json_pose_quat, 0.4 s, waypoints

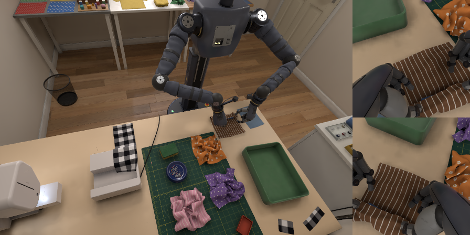R 452 -50 794, -40 40 -83, 90 -1 -44, 17, tips 15 24 124, 15 69 125, 6 43 74, -10 41 66, -21 39 59. L 454 63 794, -42 -37 -83, -90 4 44, 18, tips 15 -24 124, 15 -70 125, 7 -44 74, -10 -40 66, -21 -39 59. Base. Camera 954 -574 1677, -54 23 -81, 28 96 8
{"right": {"position": [0.452, -0.050, 0.794], "rotation": [0.295, -0.710, -0.639, 0.013], "gripper": 0.017, "thumb": [0.015, 0.024, 0.124], "index": [0.015, 0.069, 0.125], "middle": [0.006, 0.043, 0.074], "ring": [-0.010, 0.041, 0.066], "little": [-0.021, 0.039, 0.059]}, "left": {"position": [0.454, 0.063, 0.794], "rotation": [0.293, 0.693, -0.659, -0.023], "gripper": 0.018, "thumb": [0.015, -0.024, 0.124], "index": [0.015, -0.070, 0.125], "middle": [0.007, -0.044, 0.074], "ring": [-0.010, -0.040, 0.066], "little": [-0.021, -0.039, 0.059]}, "base": [0.000, 0.000, 0.000]}

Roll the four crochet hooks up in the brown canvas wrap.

{"right": {"position": [0.451, -0.053, 0.804], "rotation": [0.264, -0.710, -0.652, -0.016], "middle": [0.006, 0.043, 0.075]}, "left": {"position": [0.453, 0.058, 0.803], "rotation": [0.264, 0.691, -0.672, 0.009], "thumb": [0.015, -0.023, 0.124], "index": [0.015, -0.070, 0.126], "middle": [0.007, -0.044, 0.075]}}
